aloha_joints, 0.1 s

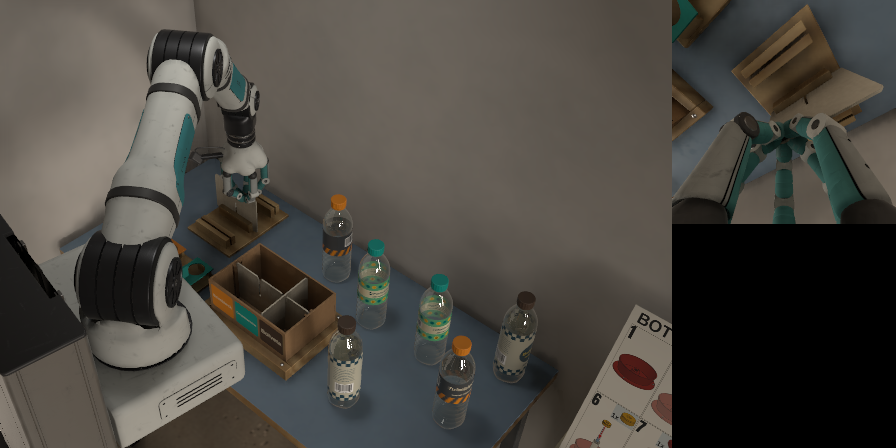R joints -44 63 72 0 44 35, 521 452 107, 0 0 -100, 99 17 0, 4, tips 0 -10 143, 9 -4 143, 6 9 144, -6 8 144, -9 -4 143. Torso joints 792. Base. Camera -215 -757 1294, 47 57 -67, 78 -62 2
[-0.775, 1.105, 1.265, -0.003, 0.769, 0.606, 0.03, 0.000, -0.010, 0.143, 0.009, -0.004, 0.143, 0.006, 0.009, 0.144, -0.006, 0.008, 0.144, -0.009, -0.004, 0.143, 0.792, 0.000, 0.000, 0.000]

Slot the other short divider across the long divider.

[-0.775, 1.105, 1.265, -0.003, 0.769, 0.605, 0.00, 0.000, -0.008, 0.142, 0.005, -0.001, 0.140, 0.003, 0.004, 0.140, -0.002, 0.003, 0.140, -0.006, -0.001, 0.140, 0.792, 0.000, 0.000, 0.000]
